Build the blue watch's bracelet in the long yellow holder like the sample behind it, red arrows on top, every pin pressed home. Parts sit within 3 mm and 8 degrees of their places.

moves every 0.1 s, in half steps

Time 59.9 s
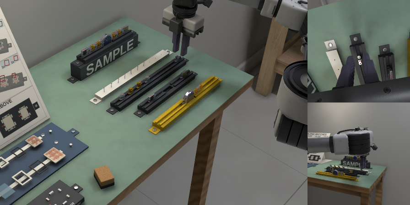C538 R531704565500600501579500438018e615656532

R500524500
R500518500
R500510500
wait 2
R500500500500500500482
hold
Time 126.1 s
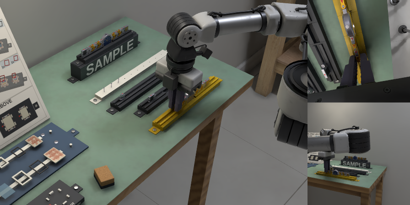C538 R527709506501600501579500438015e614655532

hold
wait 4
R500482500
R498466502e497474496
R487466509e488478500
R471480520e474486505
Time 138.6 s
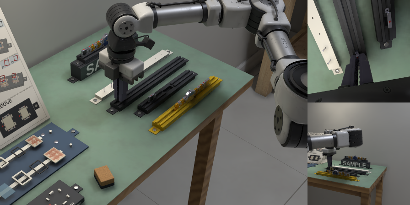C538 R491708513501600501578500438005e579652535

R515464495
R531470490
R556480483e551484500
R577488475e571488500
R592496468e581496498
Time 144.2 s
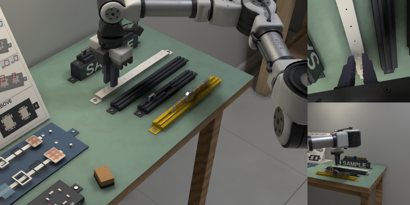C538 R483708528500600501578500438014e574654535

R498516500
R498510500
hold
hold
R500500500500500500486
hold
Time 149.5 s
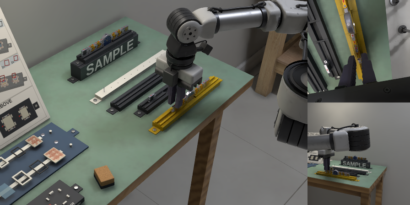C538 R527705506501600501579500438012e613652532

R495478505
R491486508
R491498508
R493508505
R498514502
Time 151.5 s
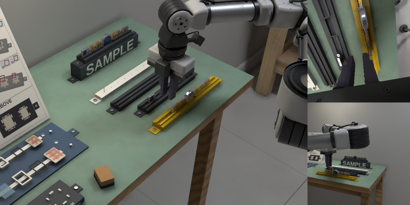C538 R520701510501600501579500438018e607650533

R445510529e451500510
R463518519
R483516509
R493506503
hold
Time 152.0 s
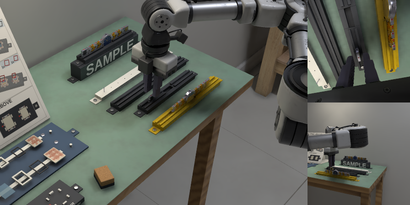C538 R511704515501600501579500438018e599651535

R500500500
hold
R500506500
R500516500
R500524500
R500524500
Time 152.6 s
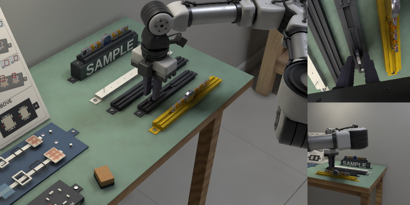C538 R511707515501600501579500438018e599653535

R500516500
hold
hold
R500500500500500500482
hold
hold
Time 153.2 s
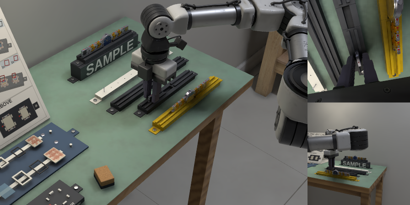C538 R511709515501600501579500438009e599654535

hold
hold
hold
R500484500
R502470500
R507464493
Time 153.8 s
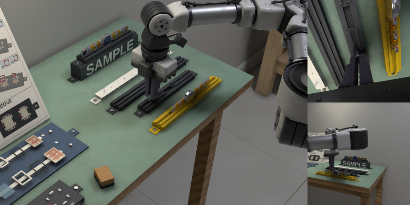C538 R511706515501600501579500438005e599653535

R515470481e511478496
R525480462e517480495
R535488448e519488494
R538496444e522496496
R535502448e518498497
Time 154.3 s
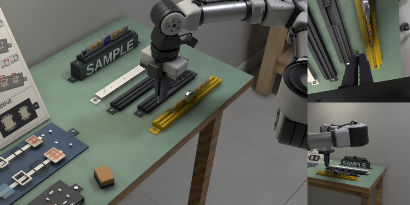C538 R518701505501600502579501438005e603649534

R525512460e514502499
R516520477
R508516490
R503508495
hold
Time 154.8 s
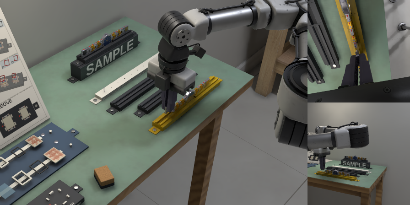C538 R522704500501600501579500438005e605650534

hold
hold
R498512500
R498526500
R500528500
R502518502
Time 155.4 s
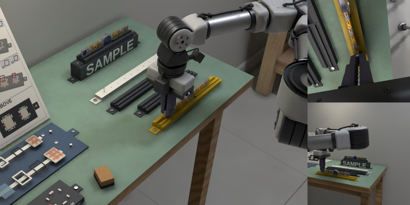C538 R522708499501600501579500438005e605652534

R505506505
R508500509
R508500511
R508500509
hold
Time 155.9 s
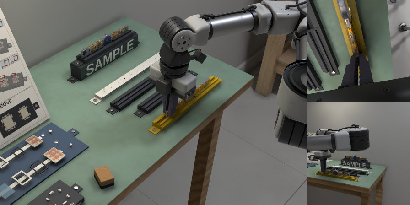C538 R523709501501600501578500438005e607653534

hold
hold
R500500500500500500510
R500500500500500500509
hold
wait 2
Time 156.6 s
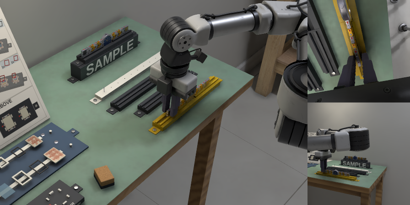C538 R523709502501600501579500438014e608653534

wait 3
R500482500
R498466502
R485466507e490478500
R468482514e472484503
R440492528e447492508
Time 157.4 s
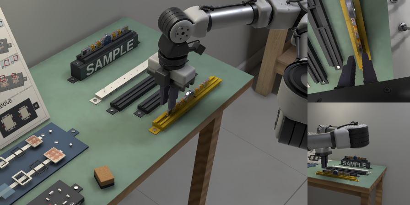C538 R521703503501600501578500438014e605650534

R420498538e431500511
R405500545e418500510
R399500546e411500505
R397500549e411500501
R399502548e412502497
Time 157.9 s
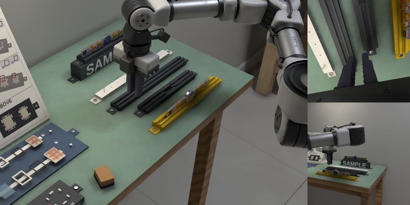C538 R498703513501600501579500438014e585650535

R405504545e417504494
R416508539e427510492
R440516528e450510493
R463522517
R483518509
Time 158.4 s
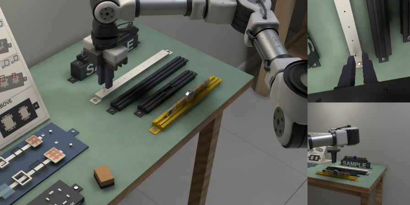C538 R480705522501600501579500438014e569651534

hold
hold
hold
R500508500
R500516498
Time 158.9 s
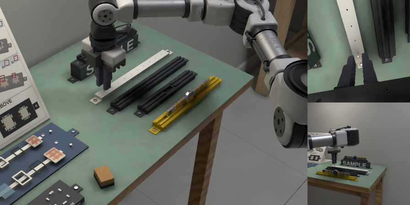C538 R479707522500600501579500438014e569652534

R500520498
R500514500
R500508500
hold
hold
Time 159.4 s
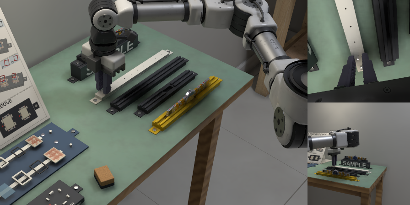C538 R479710522500600501579500438014e569654534

R500500500500500500486
hold
hold
hold
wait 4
R500480500
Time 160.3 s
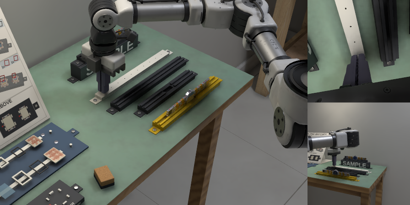C538 R479710522500600501579500438002e569654534

R504462499
R515456495e514474499
R532466488e531476502
R561474476e554482506
R583476467e575486508
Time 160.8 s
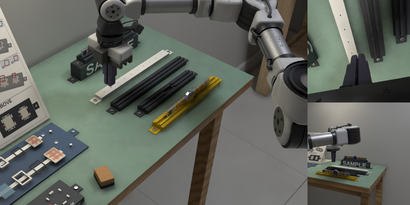C538 R485702520500600501579501438002e575649534

R600484460e591492507
R604494457e592496502
R606502457e593500498
R606502457e595502494
R598502458498500498500e588506491
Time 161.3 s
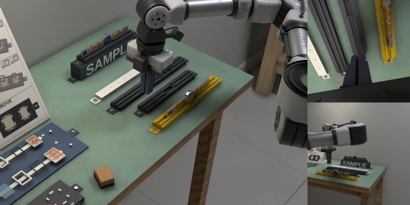C538 R511700509500600502579501438002e598648535

R587502465e577504487
R562502474e557502489
R540504484
R517506493
R506508499
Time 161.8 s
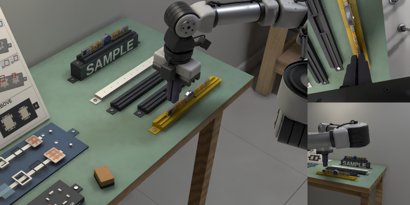C538 R525701504501600501579500438002e610649532

hold
hold
hold
R498502498
R498504498
R500506498
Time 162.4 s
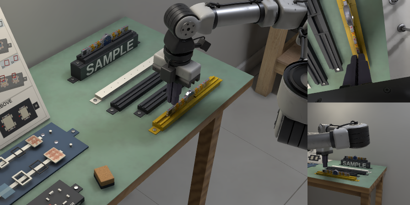C538 R525702504501600501579500438002e610650532

R500506500
R500506500
R500506500
hold
hold
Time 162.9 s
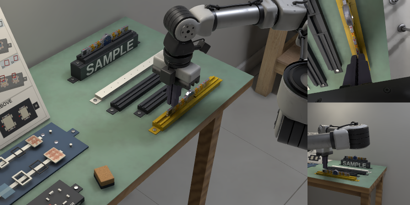C538 R525703503501600501579500438002e610650533

hold
R500506500
R500510500
R500512500
R500512500
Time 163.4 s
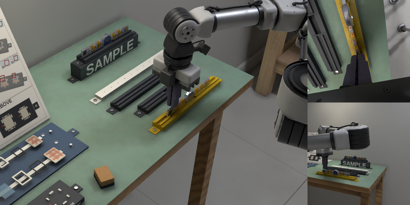C538 R525704503501600501579500438002e610651533

hold
hold
hold
R500502500500500500510
hold
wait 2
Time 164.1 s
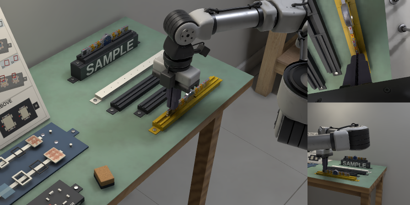C538 R525705504501600501579500438004e610652533

hold
hold
R498498500
R496488503
R494478503
R493482505
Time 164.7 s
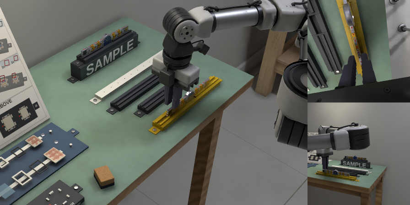C538 R524703504501600501579500438012e610651533

R489494508
R491506508
R496510503
R500514500e500502500
R500518500e500502500
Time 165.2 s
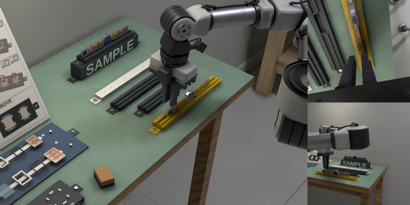C538 R523704505501600501579500438012e609651533

R500522500
R500526500
hold
hold
R500494500
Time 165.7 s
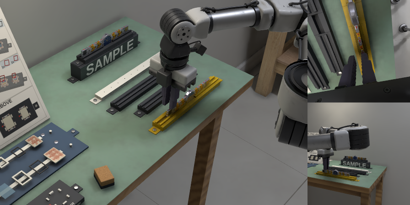C538 R523706505501600501579500438012e608652533

R502472502500500500540
R505448507500500502540
R513434514500500502540e518472490
R523432524500500500538e530468486
R532434537e540474484
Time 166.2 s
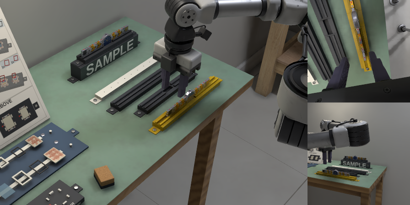C538 R525694508501600501579500438047e612647531

R542440547e555478479
R552448555e565462467
R559460564500500500500e570466462
R562468565e565488467
R554480557e552500474
